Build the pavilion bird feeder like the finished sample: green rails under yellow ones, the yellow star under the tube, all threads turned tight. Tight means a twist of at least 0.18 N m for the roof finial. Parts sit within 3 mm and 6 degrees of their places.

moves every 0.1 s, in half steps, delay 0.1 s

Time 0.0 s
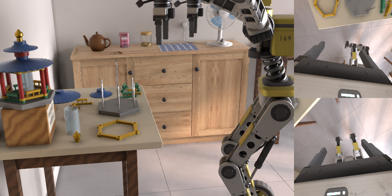C519 R553568677500600500525500597110e576525744 L512560587500600500525500597110e575511552

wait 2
L501500497
L504498494500498500500
L505496488501494502500
L507496483503492501500
L510496479503492501500e519502488
L511496478503490501500e522500486
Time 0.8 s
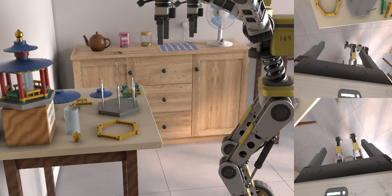C519 R553568677500600500525500597110e576525744 L513559585499600501521499598110e577512550

L515496477504490500500e523504484
L517496471505488502500e526510480
L519498470507486501500e529512478
L521500471507486501500e528514477
L521504471509486500500e530520476
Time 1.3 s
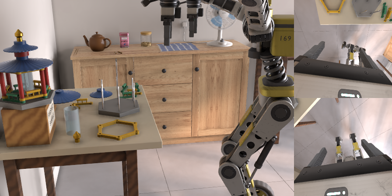C519 R553569677500600500525500597110e576525744 L517558577498600506511495599110e584513546

L522506473511486499500e530524476
L524508477511484499500e528528475
L526510480513486498500e528530475
L526514485514488497500e526534476
L524518490514488497500
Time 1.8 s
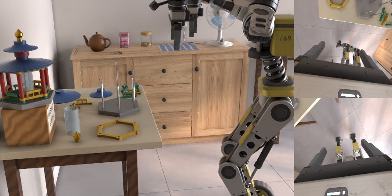C519 R553568677500600500525500597110e576525744 L524560571497599516497484599110e592520539

L523520497513490495500
L521520503515492495500
L519520511518494495500e507548483
L516522519518496495500e501554484
L515522526515500495500e496548488
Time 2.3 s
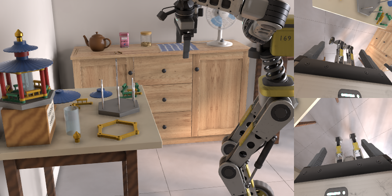C519 R553569677500600500525500597110e576525744 L530565571498595530488470595110e597532533

L513520534515502495500e489548492
L512516541513504495500e484548495
L509512545512508496500e477542498
L509508549511510495500e470542499
L509506554509512495500e466534504
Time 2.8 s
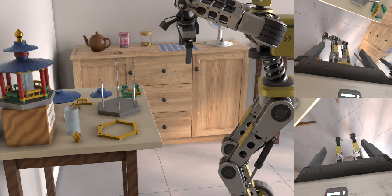C519 R553568677500600500525500597110e576525744 L533570580503590543489458590110e594545531

L509502554505512497500e463526507
L510498555504514498500e462522510
L512494554502514499500e458518515
Re500500500 L513490552497516499500e458506515
L512488550494516501500e460498518
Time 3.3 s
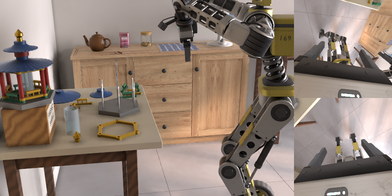C519 R553568677500600500525500597110e576525744 L536570595511588546498454589110e583552533

Re500502500 L516484553492516502500e455488521
L516486546490516503500e462482522
L516488537489514505500e467482519
L515486533488512506500e466478522
L515486530485510505500e470474520
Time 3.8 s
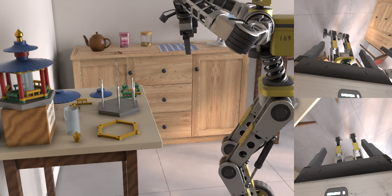C519 R553568677500600500525500597110e576525744 L540567607515592537512462592110e573549538

L514486524485510505500e476466519
L514488520486508507500e480466519
L514490515484506508500e487468514
L513490512484504508500e489466514
L509490509486504507500e490466516
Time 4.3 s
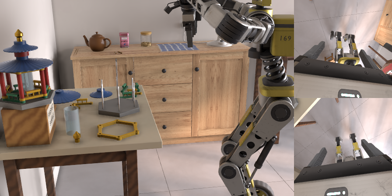C519 R553569677500600500525500597110e576525744 L544564613511597521521477595110e566541543

L510490506486504507500e493470513
L508492503486502507500e496470511
L507492501488500506500e500472509
L507494501489500505500e500476509
L506494499489500505500
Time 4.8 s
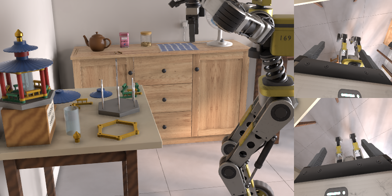C519 R553568677500600500525500597110e576525744 L546561615505600508525491597110e565532547

L504494498492500506500e501484506
L502496499494500505500
L502496499e505486504
L502498499496500502500
hold
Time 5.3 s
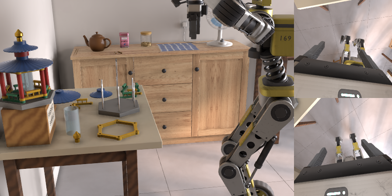C519 R553569677500600500525500597110e576525744 L547560614500600501525499597110e565528548

hold
hold
B500500502
B500500510
B500500523
B500500536
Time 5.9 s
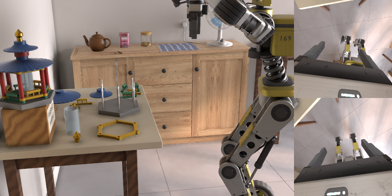C519 R552568676500600500524500597110e575525744 L548560614500600500524500597110e567527548

L501500497 B500500547
R499500498 B500500557
B500500565
R501500497 B500500571
L502500499500498500500 B500500575
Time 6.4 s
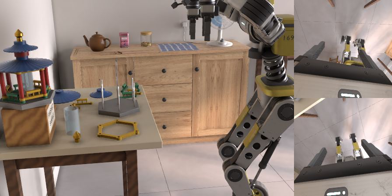C519 R549568660500600500505500600110e559525731 L557560598500600500505500600110e588528537

B500500576
B500500575
B500500572
B500500567
B500500560
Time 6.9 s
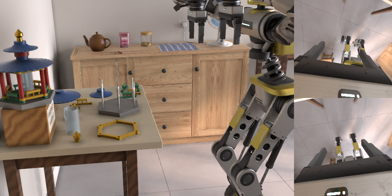C519 R551568636500600500477500597110e541525707 L576560578500600500476500597110e623528528

L498500501 B500500551
B500500541
B500500529
R499500503 B500500516
L498500501500502500500 B502500502
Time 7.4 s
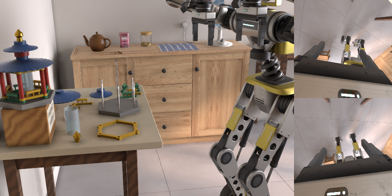C519 R556568622500600500460500592110e533525689 L590560569500600500459500591110e645528528

B509500489
B520500477
R496502500 L496502500 B531499466
B541498456
L496500502 B550497446
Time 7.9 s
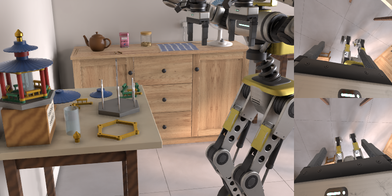C519 R547568623500600500465500594110e528525692 L579560568499600500465500594110e631528525

B557497438
L496500500 B562497432
R498500501 B565496429
B566495427
R499500503 B566495427
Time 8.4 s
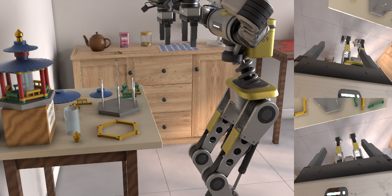C519 R512568635500600500488500599110e510525707 L530560575500600500488500599110e571527520

B564496429
B559496434
B553497440
L503498501500500500500 B546497449
B538498459
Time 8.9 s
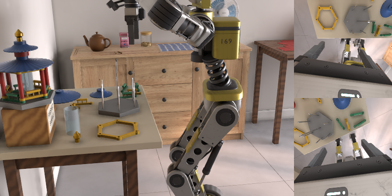C519 R479569658500600500514500599110e495525728 L481560595500600500514500599110e507527531

L504500498 B528499470
B516500481
R503498496 B506500492
hold
hold
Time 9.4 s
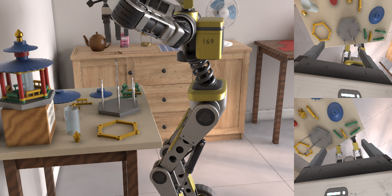C519 R468569669500600500524500597110e491525737 L464560606500600500524500597110e482527540

hold
hold
L497490499500498500460
L493486499499494498460
L485510501498480492460
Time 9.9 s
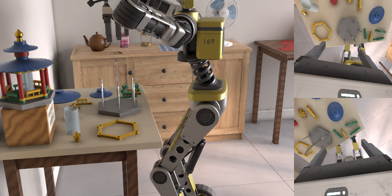C519 R469568669500600500524500597110e491525736 L464559606500600500523500597089e483527540

L479544502498464483476
L470568502499446476500
L466580504502432472500
L462580506507426470500
L459576507511424470500e497532490
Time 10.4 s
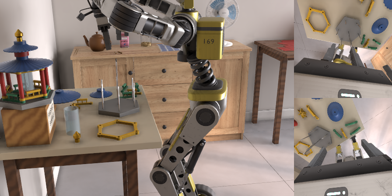C519 R469568669500600500524500597110e491525736 L457571607517599503484500599046e479531542

L458570510515422472500
L454566512520422474500
L450562512524420477500
L444560513526420480500
L440558515530422485500
